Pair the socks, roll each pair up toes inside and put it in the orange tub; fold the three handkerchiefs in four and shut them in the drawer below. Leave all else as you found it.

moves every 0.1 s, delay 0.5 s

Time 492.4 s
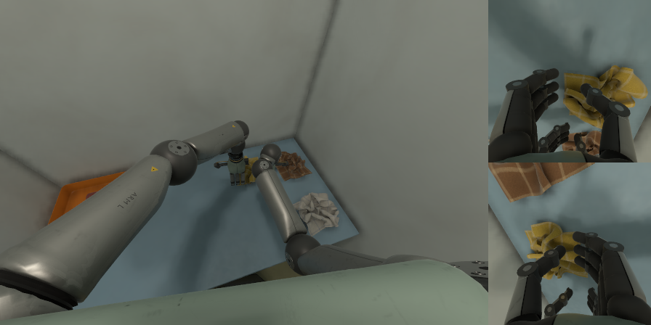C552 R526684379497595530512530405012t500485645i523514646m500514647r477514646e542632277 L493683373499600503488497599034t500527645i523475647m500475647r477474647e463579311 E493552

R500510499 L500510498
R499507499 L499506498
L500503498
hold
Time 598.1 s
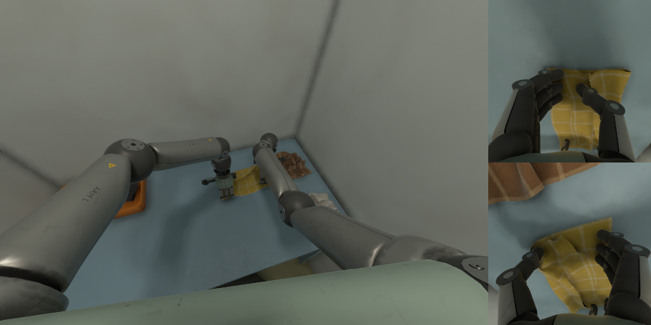C552 R527695383498600498514498401084t500448645i523550647m500550647r477551647e538616301 L480694360499600502477498597019t500519645i523482646m500482646r477482647e440580313 E493552

L499501499t500505500
R500501500t500496500i500503501m500503500r500502500 L499501500t500506500i500497500m500497500r500494500
R500500500t500496500m500504500 L499501501t500508501i500496500m500496500r500493501
R500500500t500495500i500504501m500505500r500503500 L499500502t500508501r500493501
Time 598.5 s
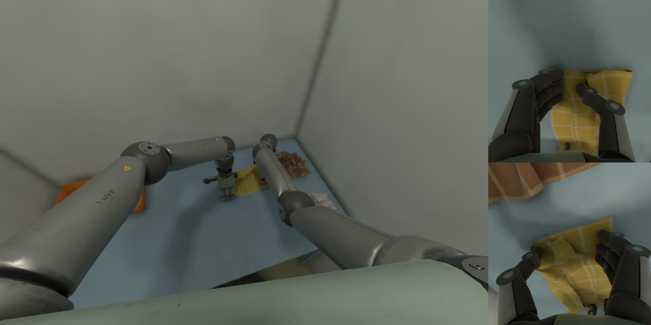C552 R527696384498600498514499401084t500448645i523551646m500550647r477551647e538616301 L480695361495600498478501597019t500519645i523482646m500482646r477483646e446581313 E493552

R500501500i500503500m500502500 L499501502t500511501i500495500m500495500r500491501
R500501500t500495500i500504500m500502500r500503500 L499501501501500501500t500509501
R500500500t500496499i500504499 L499501501t500512501i500495500m500495500r500491501
R500500500t500495499i500505499m500502500r500503499 L499501501500500500500r500492501
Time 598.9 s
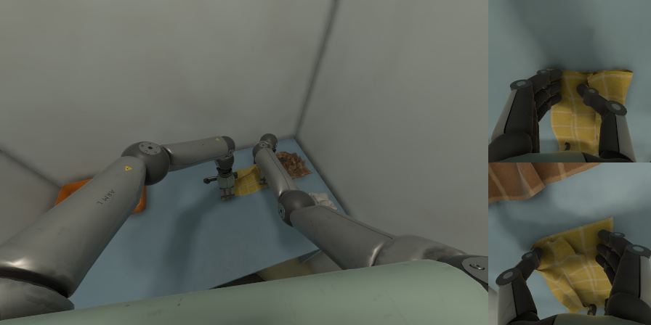C552 R527696384498600498515498401086t500447645i523551646m500551647r477551647e538616302 L480695361496600497478502597022t500520644i523480646m500480646r477481646e447582313 E493552

R500500500 L499501501t500510501i500495500m500495500r500490501
R500500500t500498500i500505500m500502500r500503500 L498501501i500496500m500496500r500491501
R500500500m500502500r500502500 L498500501t500510500i500494500m500494500r500489500
R500500500i500504500m500503500r500503500 L499501501r500490500
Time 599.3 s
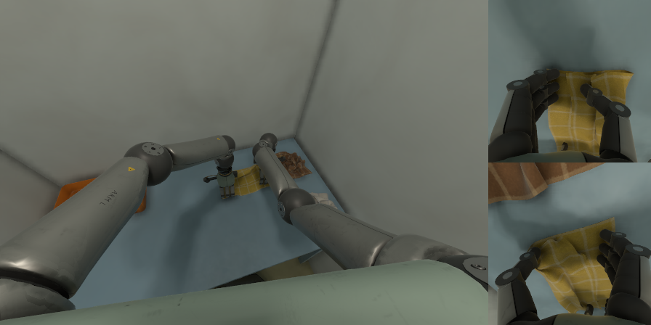C552 R527696385498600498515498401095t500443645i523555647m500555647r477554647e538615302 L480695362495600498478501597035t500528644i523475647m500475646r477474646e449582312 E493552

L499501501t500509500i500495500m500494500r500489500
R500501500t500497501i500504500m500503500r500503500 L499500501t500508500i500495500m500495500r500490500
R500500500t500496500m500503500 L499500500t500508500i500495500m500495500r500490500
R500500500t500495500i500504500m500504500r500503500 L499501500501500500500t500507499i500494500m500494500r500490500
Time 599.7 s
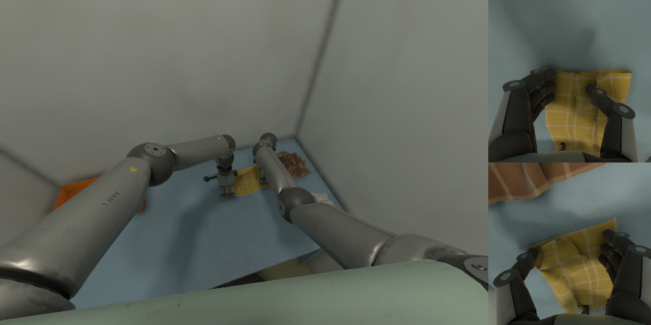C552 R527696385498600498515498401100t500439644i523558646m500557647r477557646e538614303 L479695363495600498478501597046t500535645i523471647m500471647r477469646e450582312 E493552

Rt500494500i500504500m500502500 L499501501t500506499i500495500m500495500r500491500
R500500500t500494499i500504499m500500499 L499500500
Rt500493499m500499500 Lt500499500i500501500m500501500r500497500
L499501499t500492501i500504500m500504500r500505501
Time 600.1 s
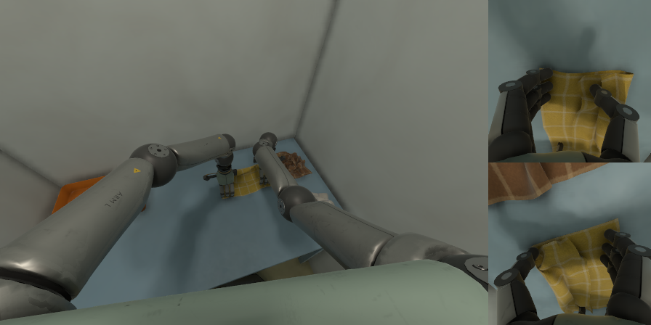C552 R527697386498600498514498401102t500440645i523561646m500560647r477559647e538613304 L479695365495600498478501597059t500542645i523466647m500465646r477461646e452582312 E493552

Rt500493498 Lt500486500i500507499m500507499r500509500
Rt500493498i500505499 Lt500485499i500507499m500507499r500511500
Lt500488499i500506499m500506499r500510500
Li500505500m500505500r500508500
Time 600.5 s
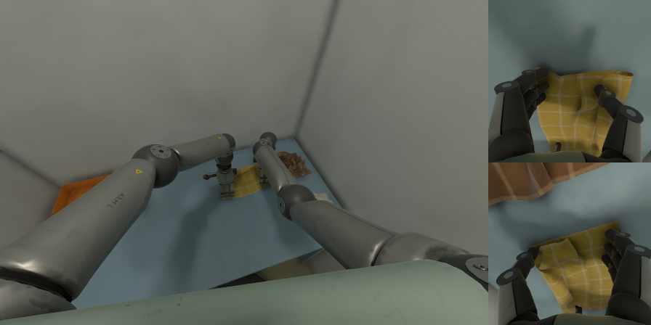C552 R527696387498600498514498401107t500439646i523562647m500563647r477562647e538613304 L479695366495600498478501597073t500550644i523459647m500459646r477452646e452583312 E493552

Ri500506499 Lt500497500i500505500m500505500r500507500
Rt500494498 Lm500504501
Lt500500501r500505501
Li500501501
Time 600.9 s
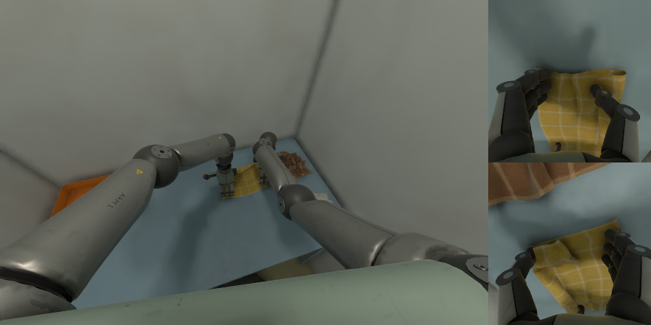C552 R527696387498600498514499401108t500437645i523561647m500563647r477562647e537613304 L479695366495600498478501597061t500543645i523464646m500463646r477455646e453583312 E493552

Lt500501501i500501501m500501500
Rt500494499i500507499 L499501498m500501500
Rt500499500i500502499 Li500501500r500503500
Rt500503501i500499500
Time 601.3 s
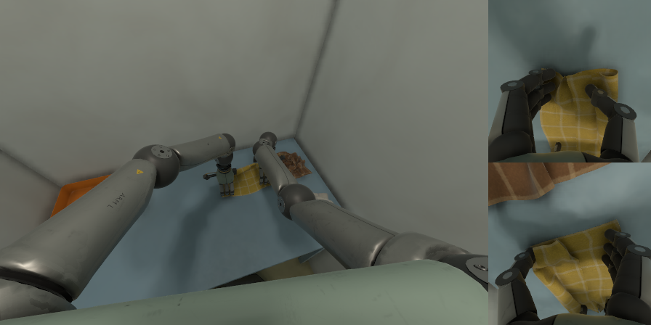C552 R527696387498600498514498401109t500436645i523561647m500563647r477562647e537613304 L479695366495600498478501597046t500534644i523470646m500470646r477463646e453583312 E493552

Rt500505501i500496500
Ri500496501
hold
Rm500499500
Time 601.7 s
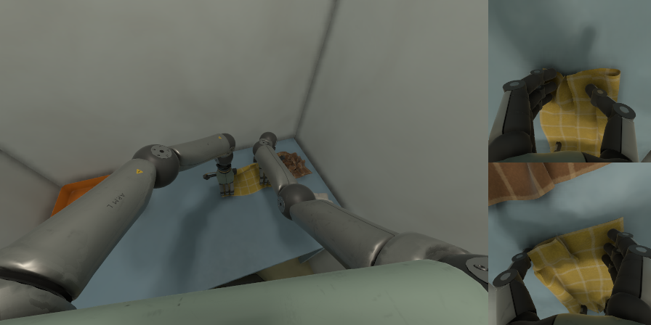C552 R527697387498600498514498401113t500432644i523566646m500563647r477562647e537613305 L479695366495600498478501597046t500535645i523471647m500471646r477464646e452583312 E493552

hold
Ri500497501
hold
R500500499 L499501498500500499500
Rt500499500i500498501m500501500r500501500 L498501498501500497500
L498501499t500503500i500497500m500497500r500499500
R499501500m500502500r500502500 L498501501t500501500r500501500
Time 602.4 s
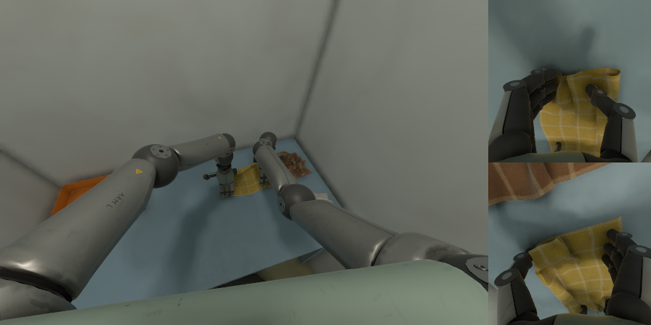C552 R527697387498600498514498401109t500436645i523564646m500562647r477562647e538613304 L479695366495600499478500597045t500535645i523472646m500472646r477465646e452583312 E493552

Rt500499500i500498501 L499501502t500504500i500492500m500492500r500497500
R500500499t500499500 L499501501t500501500i500496500m500496500r500501500
R500500499t500497500i500499501m500502500r500501500 L498501501t500505500i500494500m500493500r500497500
R500501500t500498500i500498501m500501500 L498501501t500503501i500498500m500496500r500499501
R500501500t500498500i500500501m500502500r500502500 L498501502t500507501i500495500m500492500r500495501
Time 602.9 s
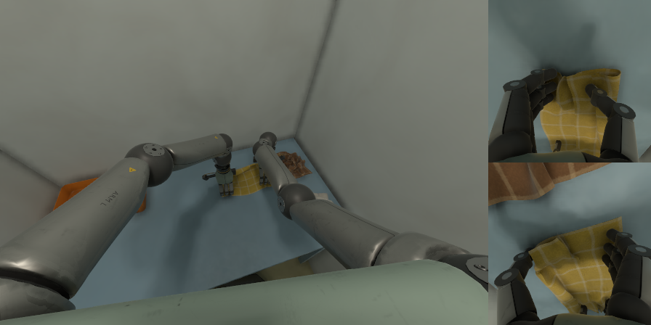C552 R527697387498600498514498401110t500435645i523564647m500563647r477563647e538613305 L479695366498600500478500598045t500535645i523472646m500471646r477466646e449582312 E493552

R500500500i500498501m500501500r500501500 L499501501t500505501i500498500m500496500r500498501
Rt500498500i500500501m500502500r500502500 L499501501t500509500i500495500m500496500r500496500
R500501500t500499500i500499500m500501500r500501500 L499501501t500506500i500498500m500501500r500498500
Rt500498500i500501500m500502500r500502500 L498501501t500509500i500495500m500497500r500495500
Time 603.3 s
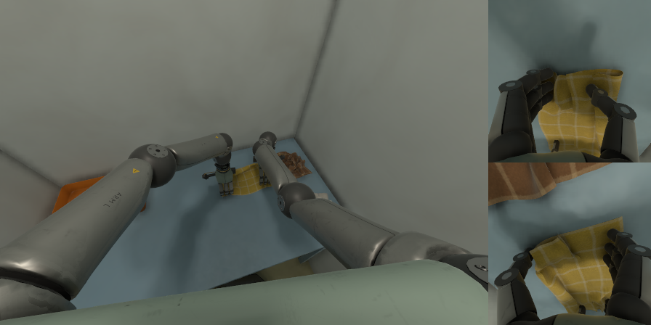C552 R527697387498600498515498401113t500434645i523565647m500564647r477564647e537612305 L478695368498600499478500598052t500536644i523466646m500466646r477464646e451583312 E493552

R500500500t500499500i500499500m500501500r500501500 L498501501i500498500m500499500r500497500
R500500500t500498500i500501501m500502500r500502500 L498501501t500509499i500495500m500495500r500495500
Rt500500501i500499501m500500501r500501500 L498501500i500497500m500497500
R500501500t500498500i500501501m500502500r500502500 L498501500t500509499i500494500m500494500r500495500
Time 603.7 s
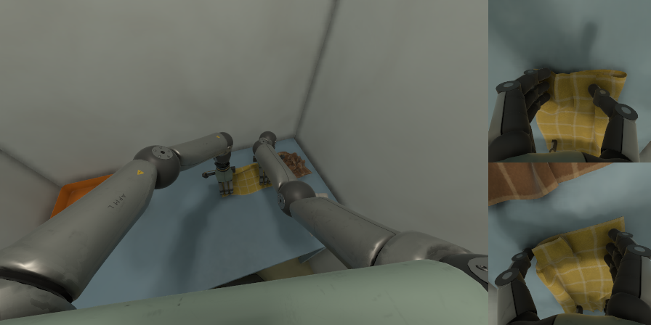C552 R527697388498600498515498401117t500432645i523567647m500566646r477566647e537611306 L478695369498600499478500598063t500540645i523462646m500460646r477460647e453583311 E493552

Rt500499500i500500501m500501500r500501500 L498501500t500506500i500497500m500496500
R500500499t500497500i500501501m500502500r500502500 L498501501t500507500i500494500m500493500r500494500
R500500499t500499500m500501500r500501500 L499501500t500503500i500498500m500495500r500497500
Rt500497500i500502500m500502500r500502500 L499501500t500505500i500495500m500493500r500495501
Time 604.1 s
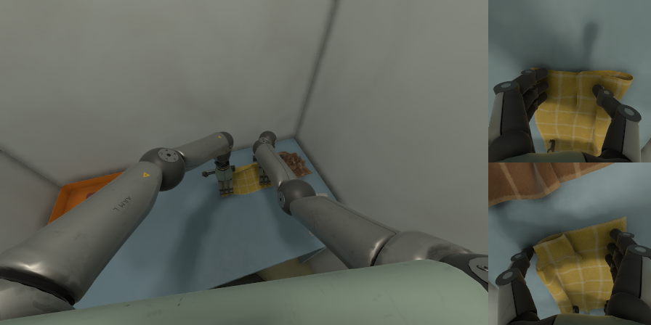C552 R527697388498600498515498401121t500430644i523569646m500568646r477568647e537610307 L478695371498600499478500598070t500546645i523459646m500458646r477455646e456584311 E493552

R500501499t500499500i500501500m500501500r500501500 L498501500t500502500i500498500m500495500r500498501
R500501500t500498500i500502500m500502500r500502500 L498501500t500505500i500494500m500492500r500496501
R500500500 L499501499t500508500i500493500m500491500r500494500
L499501498t500512499i500490500m500491500r500491500
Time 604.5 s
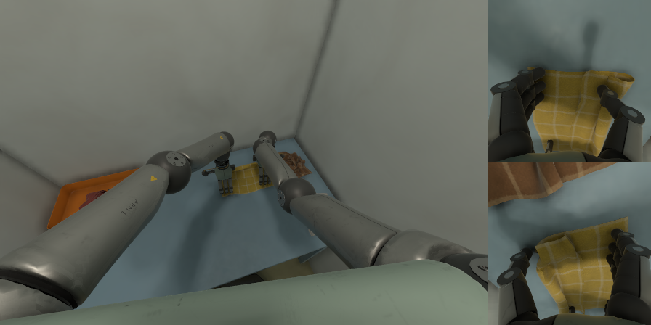C552 R527697389498600498515498401124t500429645i523571647m500570646r477570646e537610307 L477695372498600499478501597083t500554644i523454647m500454646r477450646e460586309 E493552

L499501497t500515498i500489500m500492500r500487499
Lt500517497i500489500m500492500r500484498
R500501498i500498501 Lt500513498i500490500m500491500r500483497
Rm500499501 Lt500508500i500492500m500492500r500485497
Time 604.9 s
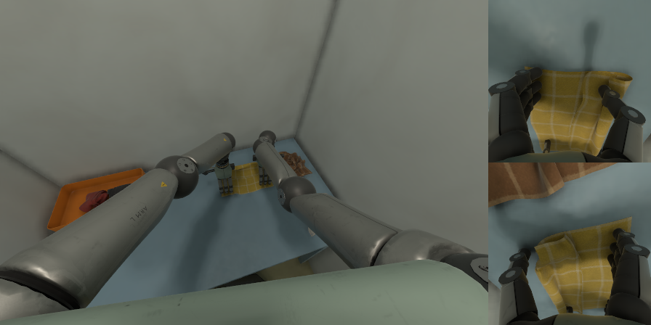C552 R526697389498600498515498401126t500426645i523574646m500573646r477573646e537609308 L477695374498600499478501598093t500557644i523449647m500446646r477444647e464588308 E493552

Ri500497501 Lt500501502i500493500m500492500r500495500
Lt500498502r500505502
Ri500496501 Lt500497502m500495499r500508503
Li500501500m500497499r500506502
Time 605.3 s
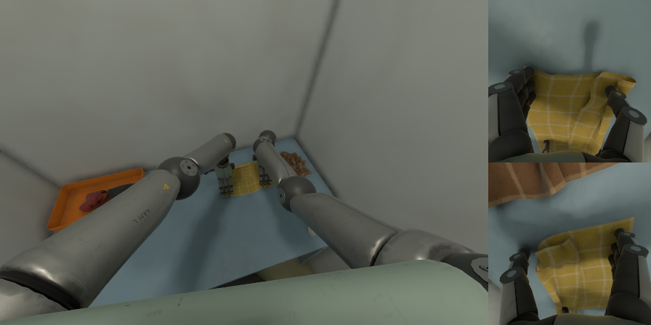C552 R526697389498600498514498401126t500425645i523576646m500574646r477574646e537609308 L477695374498600499478500598117t500571643i523437647m500436647r477432646e464588307 E493552

Lt500497501i500501500
Lt500496502r500503501
Ri500496501 Li500499500r500502501
R501499497503501500500 L498499494502499499500
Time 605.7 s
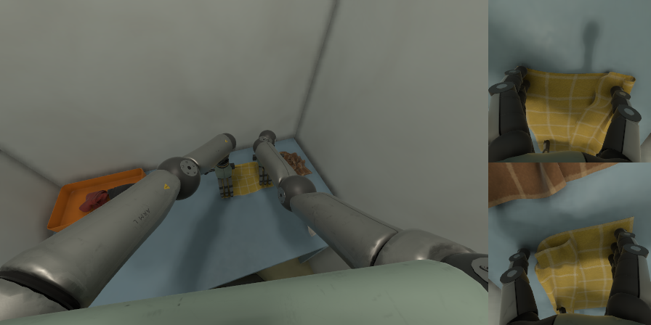C552 R526697389498600498515498401126t500425644i523575646m500574647r477574646e537608308 L477695374498600499478500598126t500577644i523427647m500427647r477421645e464588307 E493552

R502497496506501501500 L499497493505499499500m500501500r500502501
R501498496506500501500m500499500 L500497493505500499500r500503501
R500501495 L500499496t500501500
R501502493i500499501 L500500495m500501500
R502502490 L501501493i500501500r500501500
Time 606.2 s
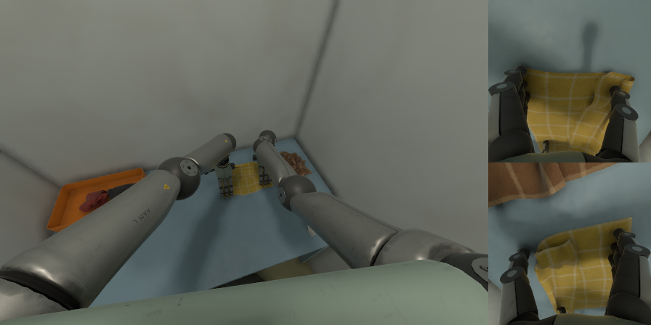C552 R526697390498600498514498401126t500425644i523574646m500574647r477574646e537608309 L477695374498600500478499597126t500576645i523427647m500425646r477425646e464588307 E493552

R502501487 L502500491501501500500m500501500
R502501485i500500501 L502500489
R502501483 L501500487m500501501
R503501481502499501500i500501500 L502500485502501500500r500499500
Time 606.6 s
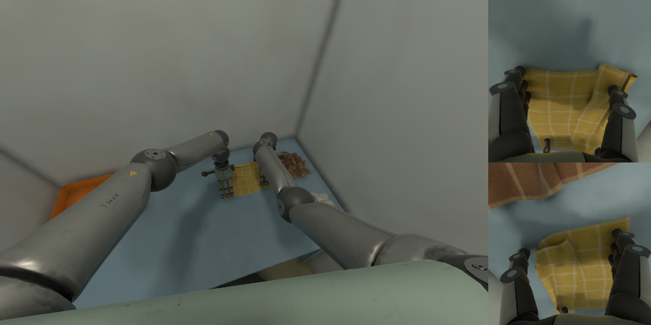C552 R527696389498600503514504401126t500425644i523572647m500573647r477574646e538614303 L478695373499600505477495597126t500574646i523426647m500425646r477427647e451585311 E493552

R504501480 L503500485
R504502479m500501500 L503501484
R504502479501500500500 L503501483501501501500
R504502478501499500500 L503501482i500499500
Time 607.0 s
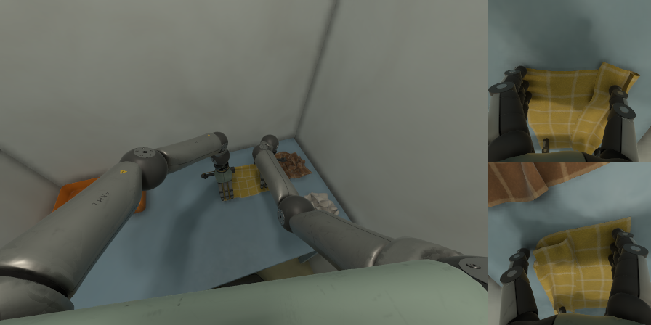C552 R528696384498600503514504401126t500425644i523572647m500573647r477574646e537618298 L478695369499600505478495597126t500575645i523427647m500427646r477428647e445585311 E493552

R504502478i500500499 L503501483502501500500m500499500
R504502478 L503501483502501500500
R504502479502500501500 L503502484
R503501481 L503502485502501500500m500501500
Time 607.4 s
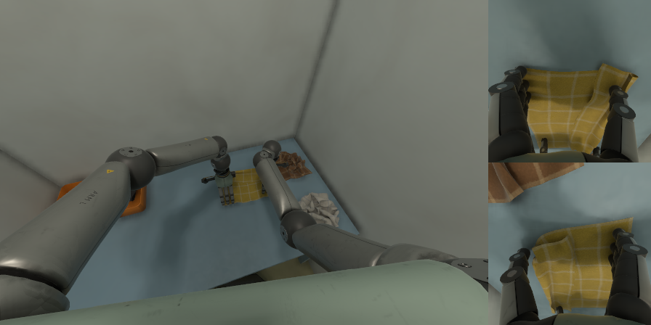C552 R529696376497600505515505401126t500425645i523574647m500573647r477574646e540625290 L479695363499600506479494598126t500575645i523427647m500427647r477427647e438585311 E493552

R503502483 L502501486
R503502484501499500500 L502502487
R502501486i500500501 L502502490501501501500
R502501489 L501501491i500501501
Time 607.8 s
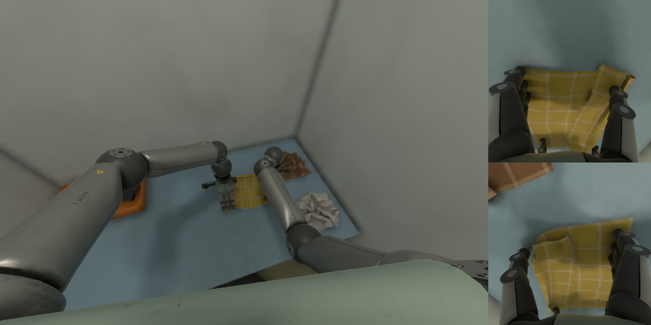C552 R531696368497600505516505401126t500425645i523574646m500574647r477574646e543630283 L481695356499600507481493598126t500575645i523426646m500426647r477427647e433585311 E493552

R502501492502500501500i500499501 L501501493
R501501494 L500501496502500500500
Li500501500
R500501497
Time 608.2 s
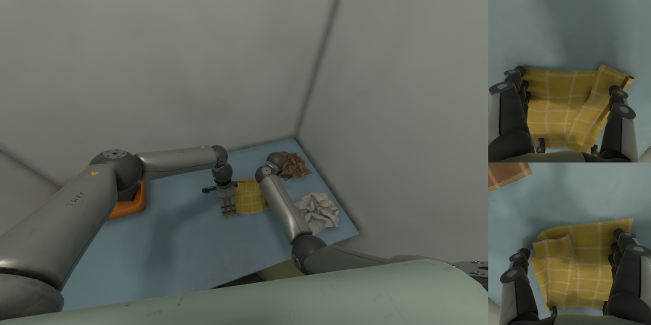C552 R532695361497600506517506402126t500425645i523574646m500574647r477574646e547634277 L482695351499600507482493598126t500575645i523426646m500427647r477427647e429585310 E493552

R500500498 L500501498
hold
hold
R500494498m500499500 L499494499
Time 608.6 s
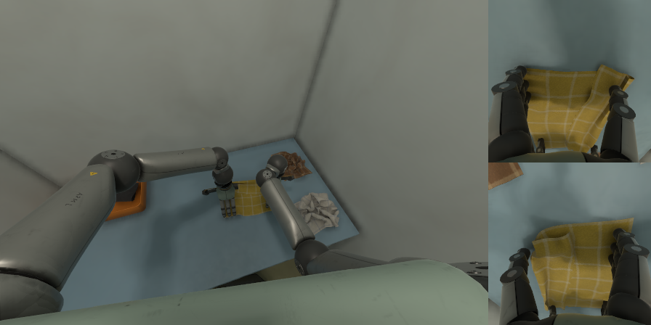C552 R532695359497600506517507402126t500425645i523574647m500574647r477574646e549635274 L482695349499600507482493598126t500575645i523427647m500427647r477427647e428585310 E493552

R500488498 L499488499
R500485499 L500486500i500499500
R500486499t500503501i500499500m500499500r500497501 L501487499t500499500i500501500m500502500r500501500
R500490499500500500500t500506501i500495500m500495500r500494501 L500489500t500495500i500505500m500505500r500505500
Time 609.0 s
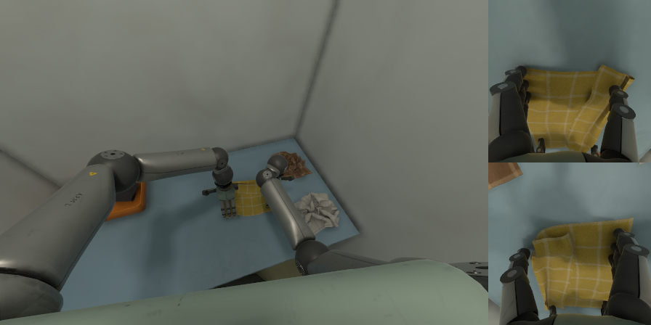C552 R532695358497600506517507402126t500425645i523574647m500574647r477574646e549635273 L482695348499600507482493598126t500575645i523427647m500427647r477427647e428585310 E493552

R500493499t500509500i500492500m500492500r500491500 L499493501t500492500i500509500m500508500r500508500
Rt500511500i500490500m500490500r500489500 Lt500490500i500510500m500510500r500510500
Rt500510499i500490499m500490499r500490499 L500499500499500500500t500491499i500510499m500510499r500511499
R500499499499500500500t500508500i500490500m500490500r500490500 L500499500t500492499i500510499m500511499r500511499
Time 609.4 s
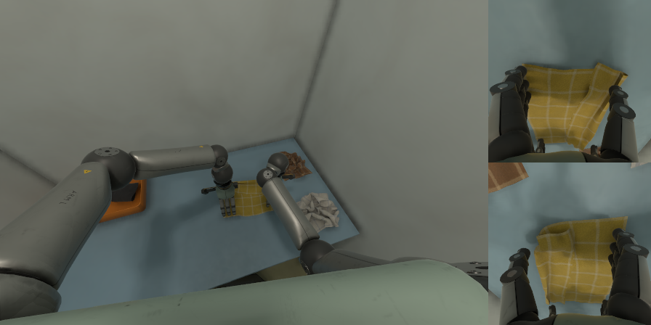C552 R532691358497600507517508402126t500425645i523573647m500573647r477574646e553635274 L482691348499600508482492598126t500575645i523427647m500427647r477427647e426584310 E493552

Rt500506500i500490500m500489500r500490500 L500499501t500493499i500510500m500511500r500511500
R500500499t500506500i500489500m500489500r500489500 Lt500494499i500511500m500511500r500510500
R500500498t500506500i500489500m500489500r500488500 L499500501t500493499i500511500m500511500r500511500
R500500498499500500500t500507500i500489500m500489500r500489500 L499500501499500500500t500492500i500512500m500511500r500511500
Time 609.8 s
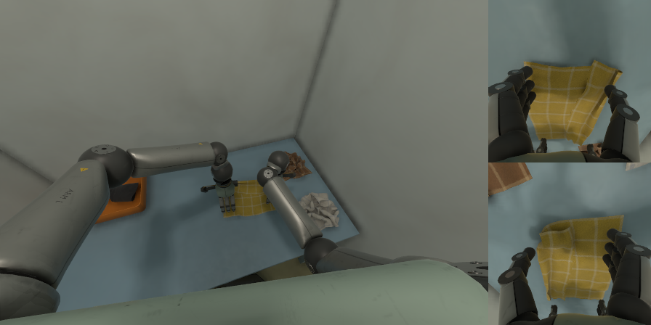C552 R532688358497600507517508402114t500433645i523565647m500565647r477564647e556635275 L482688349499600509482491598115t500568646i523435647m500435647r477435647e426582310 E493552

Rt500508500i500489500m500489500r500489500 L500499501t500491500i500512500m500512500r500512500
Rt500509500i500489500m500488500r500488500 L500499501t500490500i500512500m500512500r500512500
Rt500510500i500489500m500488500r500488500 L500500501t500490500i500512500m500512500r500512500
R500499498499500500500t500510500i500488500m500488500r500488500 L500500501499500500500t500490500i500512500m500512500r500512500
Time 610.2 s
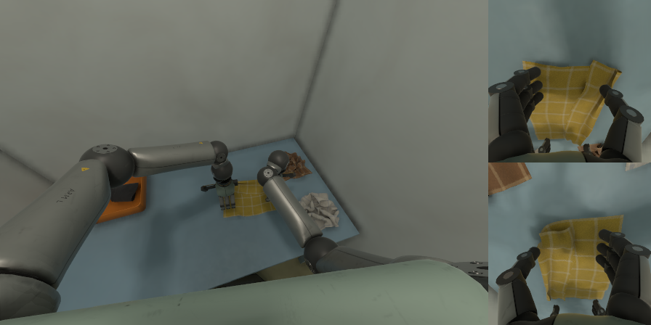C552 R532689358497600506517507402090t500442645i523551647m500550647r477550647e556635275 L482688349499600508482492598090t500558645i523450647m500450647r477450647e426582311 E493552

Rt500510500i500488500m500488500r500488500 L500500501t500490500i500512500m500512500r500512500
Rt500509500i500488500m500488500r500488500 L499499502t500490500i500511500m500511500r500511500
Rt500510500i500488500m500488500r500488500 L499499501t500489500i500505500m500505500r500505500
R500499499499500500500t500511500i500494500m500494500r500494500 L499499501499500500500t500488500i500504500m500504500r500504500
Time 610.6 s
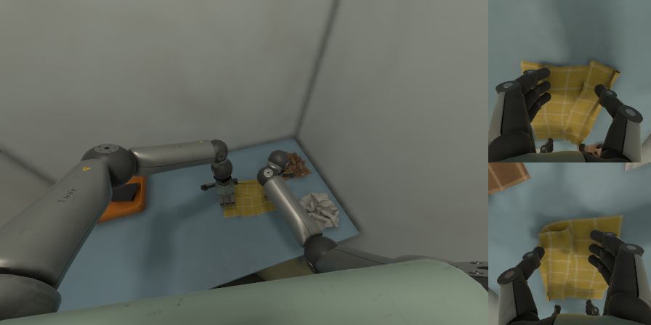C552 R532689358497600505517506402069t500450646i523538647m500537647r477537647e556635276 L481688350499600507482493598068t500549645i523463647m500464646r477463647e427582311 E493552

Rt500512500i500494500m500494500r500495500 L500500501t500488500
R500500499499500499500t500513500i500496500 L500500502t500488500i500502500r500502500
Rt500513500 L499500502499500500500t500497499i500503499m500503499r500503499
Rt500503499i500497499m500498499r500498499 L499499501t500499500i500501500m500501500r500501500
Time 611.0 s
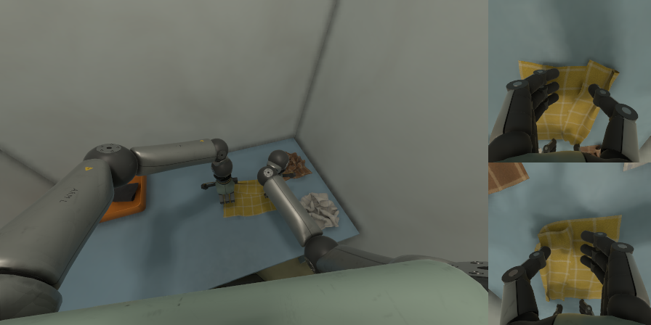C552 R532689358497600504517505402048t500460646i523526647m500525647r477525647e556635276 L481688351499600506482494598047t500540645i523475647m500475647r477475647e428582311 E493552

R501499498499500500500t500506498i500496499m500497499r500496499 L500499501t500498500
Rt500504500i500499500m500500499r500499500 L500499502500500499500t500496499i500501500
Rt500504499i500499500m500499500 L500500502499500499500t500492498i500503499m500503499r500503499
Rt500507498i500498499m500498499r500498499 L499500501t500498500i500499500m500499500r500500501
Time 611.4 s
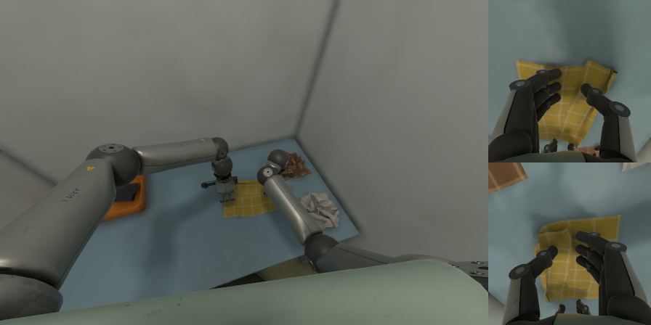C552 R532689358498600502517503402025t500474646i523518647m500517647r477517647e556634277 L481688353499600504482496598029t500526645i523479647m500479647r477479647e429582311 E493552

R500500499499500500500t500502500i500501500m500501501r500501500 L499499501t500498500i500501500m500501500r500501500
L499499501499500500500t500501501i500498500m500498500r500499500
L500499501r500499500
R500499498499499500500m500501500 L500500501i500499500m500499500
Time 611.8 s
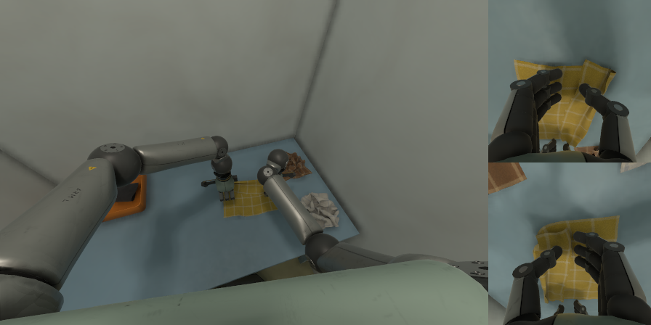C552 R533689357498600501517502401017t500480645i523515647m500515646r477515646e557634278 L481688354500600503482497598026t500524645i523480646m500480646r477480646e430582311 E493552

L499500502
L499499501499500500500
R500500498 L500499501
L500499501
